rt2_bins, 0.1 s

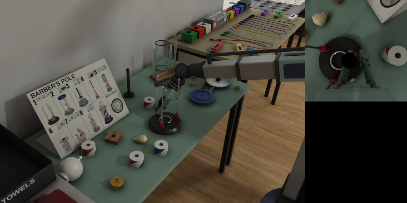R 274 -745 54, 48 -28 -83, -51 -86 0, 16. Base. Camera 1225 -81 893, -67 -49 -56, -59 80 0

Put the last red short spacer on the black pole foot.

0 128 128 128 128 128 128 169 128 128 128
